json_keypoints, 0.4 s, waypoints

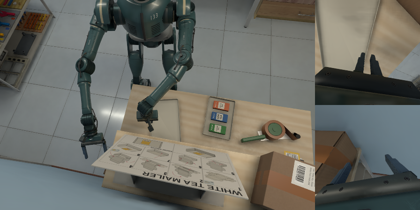R 790 -264 75, 80 12 -58, 14 -99 0, 100. L 593 24 84, 1 -1 -100, 7 -100 1, 17. Base. Camera 935 162 1228, -36 -8 -93, -3 100 -7
{"right": {"points": [693.4, -278.2, 145.4, 781.3, -204.7, 75.5, 798.1, -323.8, 75.0]}, "left": {"points": [592.2, 25.5, 203.8, 594.4, 6.2, 84.0, 591.9, 42.7, 83.6]}, "base": [0.0, 0.0, 0.000]}

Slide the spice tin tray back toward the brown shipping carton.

{"right": {"points": [671.8, -288.6, 160.8, 759.8, -215.1, 90.9, 776.5, -334.3, 90.3]}, "left": {"points": [569.4, 35.7, 217.6, 572.9, -3.6, 98.0, 567.8, 72.8, 97.2]}, "base": [0.0, 0.1, 0.000]}
